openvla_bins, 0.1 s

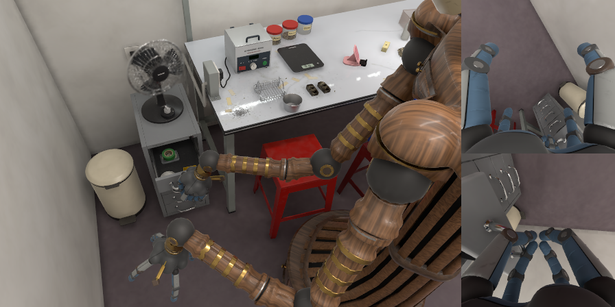R -188 179 1486, -39 53 75, -47 58 -66, 14, tips 0 -17 179, 17 0 178, 0 17 178, -15 1 179. L -235 398 1206, -32 60 73, -85 15 -50, 195, tips 0 110 179, 110 0 179, 0 -110 179, -110 0 179. Camera 1259, -2 -65 -76

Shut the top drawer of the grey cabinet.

123 117 137 128 128 128 19 128 128 128 128 128 128 128 128 128 127 127 128 128 128 128 128 128 128 255 128 128 128 128 128 128 128 128 128 128 128 128
